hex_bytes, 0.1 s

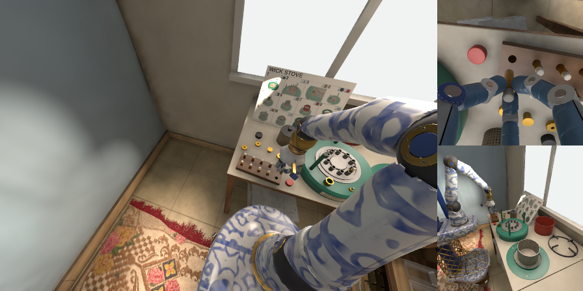R 268 605 314, 2 100 0, -73 1 69, 7, tips 0 -13 146, 9 5 146, -9 5 146. Base. Camera 1520, 0 81 58, 100 0 0

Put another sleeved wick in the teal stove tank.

7E27A66F07F380F818FFF800800800800800800800800800800800800
